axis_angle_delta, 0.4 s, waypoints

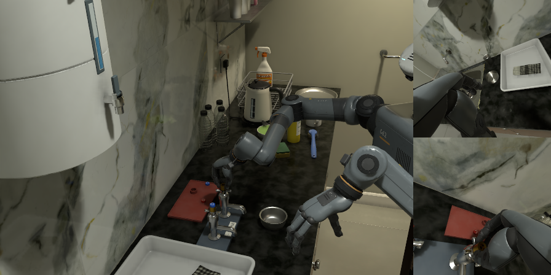R 624 -250 1013, 0 0 -100, 57 -82 0, 14, tips 17 32 123, 25 62 125, 6 63 124, -14 43 56. L 523 307 1207, 0 0 -100, -100 0 0, 96, tips 17 13 122, 29 -106 123, 6 -107 125, -18 -107 121. Base. Camera 890 1053 1895, -14 -88 -46, -98 19 -5

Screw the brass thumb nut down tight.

right position: 0.0 0.0 0.0; rotation: 0.05 0.02 -1.00 0.3; gripper: 1.8; thumb: 0.0 -0.3 0.0; index: 0.0 0.3 0.0; middle: 0.0 0.2 0.0; ring: 0.0 0.0 0.0
left position: -0.1 -0.1 0.0
base: 0.0 0.0 0.0
